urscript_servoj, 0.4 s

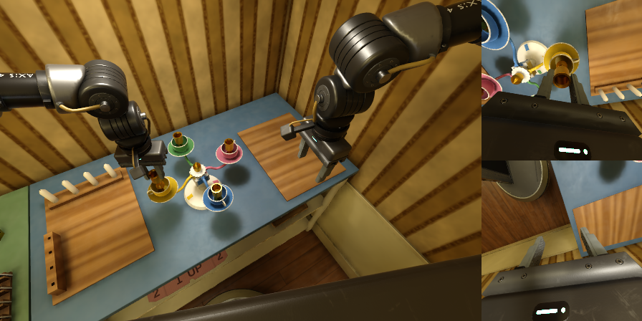R joints 113 35 -114 132 -70 6 -100, 410 -234 1080, 0 0 -100, 97 24 0, 70. L joints 96 24 -110 104 -72 1 164, 503 176 996, 0 0 -100, 9 100 0, 30. Torso joints 843. Base. Camera 123 -11 1530, 59 -10 -80, -16 -99 0
servoj([1.9663, 0.6152, -1.9966, 2.3012, -1.2173, 0.1129, -1.7418]) # right
rq_move(93) # right
servoj([1.6713, 0.4175, -1.9150, 1.8093, -1.2505, 0.0167, 2.8580]) # left
rq_move(185) # left
set_torso([0.843])
set_base([0.000, 0.000, 0.0000])

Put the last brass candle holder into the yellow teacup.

servoj([1.9753, 0.6141, -1.9925, 2.3031, -1.2198, 0.1238, -1.7380]) # right
servoj([1.6537, 0.4121, -1.9450, 1.7967, -1.2162, -0.0025, 2.8872]) # left
rq_move(255) # left
set_torso([0.839])
set_base([0.000, 0.000, 0.0003])
